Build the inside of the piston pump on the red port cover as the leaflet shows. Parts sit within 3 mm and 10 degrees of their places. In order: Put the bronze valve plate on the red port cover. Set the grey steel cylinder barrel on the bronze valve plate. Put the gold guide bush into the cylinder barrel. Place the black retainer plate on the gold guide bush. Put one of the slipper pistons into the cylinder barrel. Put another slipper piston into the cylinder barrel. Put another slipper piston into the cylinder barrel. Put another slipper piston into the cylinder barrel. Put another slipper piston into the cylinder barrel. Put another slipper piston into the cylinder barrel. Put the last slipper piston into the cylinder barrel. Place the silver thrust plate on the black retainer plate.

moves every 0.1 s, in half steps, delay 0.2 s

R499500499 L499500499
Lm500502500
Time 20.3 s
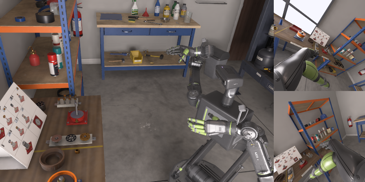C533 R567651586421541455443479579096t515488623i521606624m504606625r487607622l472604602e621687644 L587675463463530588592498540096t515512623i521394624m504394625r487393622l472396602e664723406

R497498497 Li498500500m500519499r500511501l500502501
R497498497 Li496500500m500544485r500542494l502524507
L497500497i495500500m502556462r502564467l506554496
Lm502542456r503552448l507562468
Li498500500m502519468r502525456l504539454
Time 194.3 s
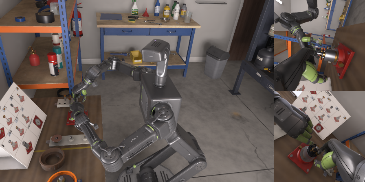C533 R421720544498600501406499466012t515528625i515566626m506544574r490541566l479539559e467689624 L416725522435562543484544412047t515495624i515411625m506456574r490460566l479461560e485705419

R475470526509486506500i500500499 L503480489
R457496547516476510500t500499500i500497499 L504478493499498499500t500501500i499499500
R447514557519472510500i500496500 L503474506493492496500e483436500
R446522559517470511500i500497500 L503466517487486493500i500499500
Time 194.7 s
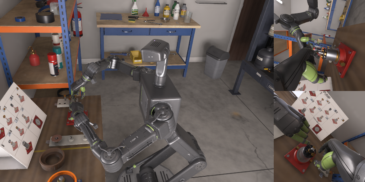C533 R416715549496600506409499459015t515527625i515571626m506544574r490541566l479539559e469687626 L416722521435562543484544412047t515495624i515411625m506456574r490460566l479461560e485703417

R446524559517470511500e519500518 L505458524481482490500
R447524557517472511500 L505456530479478488500e471446536
R446526556516472513500 L503456531477476486500e467452549
R447534554516470513500 L505460532477476486500e467454560
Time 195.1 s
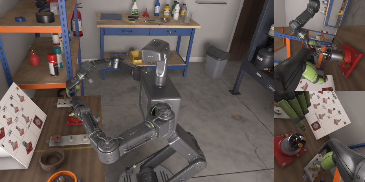C533 R403720562485597517420499439014t515526625i515568626m506544574r490541566l479539559e473688630 L416715524435571528496534406048t515496624i515410625m506456574r490460566l479461560e479687422

R448540553516470513500 L503470537479476488500e470448565
R457548550514474514500 L505488541479476485500e471456575
R468540539510480513500 L506498545480476483500
R478528526506486508500 L506506545481478485500
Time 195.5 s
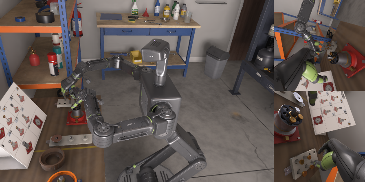C533 R390729574472593523436500423014t515526625i515568626m506544574r490541566l479539559e475690632 L416709531440580503516516403048t515496624i515410625m506456574r490460566l479461560e472677437

R489514511504492504500 L505510535486484489500
L505508524491490492500
L504504510496494496500
hold
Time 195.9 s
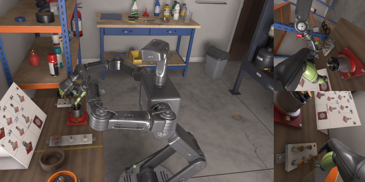C533 R385735580465591524443500418014t515526625i515568626m506544574r490541566l479539559e476692633 L417711540450585484531501405048t515496624i515410625m506456574r490460566l479461560e469672451

hold
hold
hold
hold
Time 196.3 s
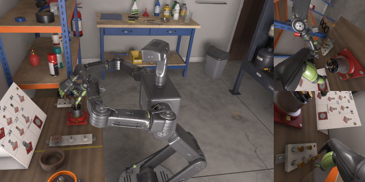C533 R385734579465590524443500418014t515526625i515568626m506544574r490541566l479539559e476692633 L417712541451585483533500406048t515496624i515410625m506456574r490460566l479461560e469672452

hold
L503518497
L503540497501502499500
L501548499
L501544499
